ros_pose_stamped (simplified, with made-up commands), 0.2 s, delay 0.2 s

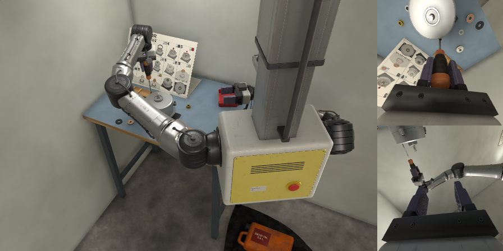R 452 63 1008, -3 100 0, -100 -3 0, 56. L 628 402 1068, 0 0 -100, -3 100 0, 29. Base. Camera -668 272 1922, 72 -3 -69, -8 -100 -4
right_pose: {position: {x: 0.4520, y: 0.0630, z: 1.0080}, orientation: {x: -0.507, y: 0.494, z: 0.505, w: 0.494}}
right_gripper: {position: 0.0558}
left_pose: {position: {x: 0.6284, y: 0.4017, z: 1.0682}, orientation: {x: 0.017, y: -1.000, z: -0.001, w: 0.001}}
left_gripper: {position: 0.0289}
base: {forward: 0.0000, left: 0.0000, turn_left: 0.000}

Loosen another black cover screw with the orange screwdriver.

right_pose: {position: {x: 0.4518, y: 0.0628, z: 1.0081}, orientation: {x: -0.507, y: 0.494, z: 0.506, w: 0.494}}
left_pose: {position: {x: 0.6290, y: 0.3998, z: 1.0663}, orientation: {x: 0.473, y: -0.881, z: 0.000, w: 0.000}}
left_gripper: {position: 0.0230}
base: {forward: -0.0001, left: 0.0000, turn_left: 0.000}
